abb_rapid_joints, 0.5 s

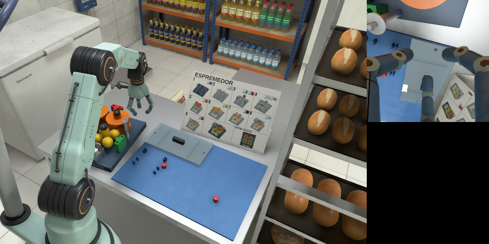R joints -17 27 86 -3 57 32, 508 153 176, 0 0 -100, 97 -25 0, 45, tips 0 -31 146, 26 15 146, -27 15 147. Torso joints 221. Base. Camera -308 -531 1022, 65 37 -66, 50 -87 1
MoveAbsJ [-16.6,27.0,86.1,-3.2,57.4,32.5], vmax, fine, tool0;
g_MoveTo 45.2;
Set_thumb [0.0,-30.7,146.4];
Set_index [26.4,15.1,146.4];
Set_middle [-26.8,15.0,146.7];
Set_torso [220.6];
Set_base [0.0,0.0,0.0];

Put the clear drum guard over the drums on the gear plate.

MoveAbsJ [-4.2,30.2,86.4,-0.9,53.2,12.5], vmax, fine, tool0;
Set_thumb [0.0,-30.8,146.4];
Set_index [26.9,14.7,146.1];
Set_middle [-27.0,14.9,146.7];
